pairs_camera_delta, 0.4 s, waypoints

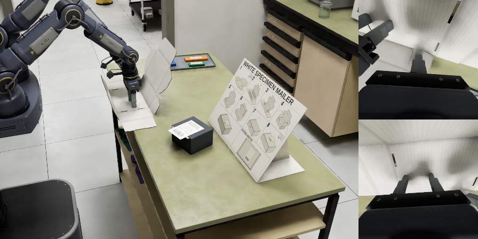R -210 -80 1829, 1 84 53, -32 -50 80, 56. L -206 -180 1924, 49 79 37, -31 -24 92, 0. Base. Camera 1740, 0 -85 -53

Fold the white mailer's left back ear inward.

R: position x=-2 y=+12 z=+5 rotation rx=+0.0 ry=-0.8 rz=-0.1 grip=+1 | L: position x=-39 y=-48 z=-10 rotation rx=+1.4 ry=+0.8 rz=+1.0 grip=+1 | base forward=+0 left=+0 turn_left=+0.0
